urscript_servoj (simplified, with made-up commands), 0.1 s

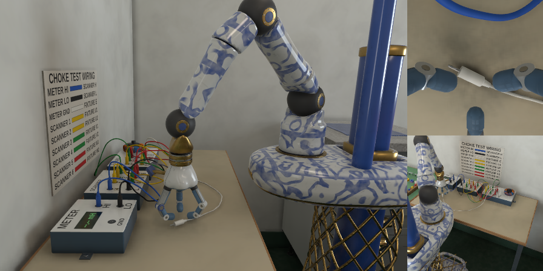R joints -41 44 -16 110 22 30 154, 441 199 824, -1 -2 -100, -82 -58 2, 38, tips 0 -27 132, 23 13 133, -23 14 132. Torso joints 566. Base. Camera 418 959 1210, -4 -98 -21, -100 4 3
servoj([-0.7174, 0.7718, -0.2844, 1.9240, 0.3856, 0.5194, 2.6950])
rq_move(187)
set_thumb([0.000, -0.027, 0.132])
set_index([0.023, 0.013, 0.133])
set_middle([-0.023, 0.014, 0.132])
set_torso([0.566])
set_base([0.000, 0.000, 0.0000])

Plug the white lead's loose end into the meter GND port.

servoj([-0.7144, 0.7861, -0.2812, 1.9176, 0.3923, 0.5113, 2.6970])
set_base([0.000, 0.000, -0.0001])
